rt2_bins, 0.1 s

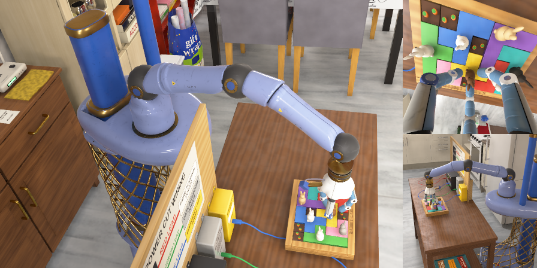R 688 71 63, -2 -1 -100, -16 99 -1, 32, tips 0 -24 146, 21 12 146, -21 12 146. Base. Camera 978 -703 1122, -52 52 -68, 77 63 -11

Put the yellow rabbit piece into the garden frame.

0 126 128 143 129 121 128 194 128 128 128 128 128 128 128 128 128 128 128 128
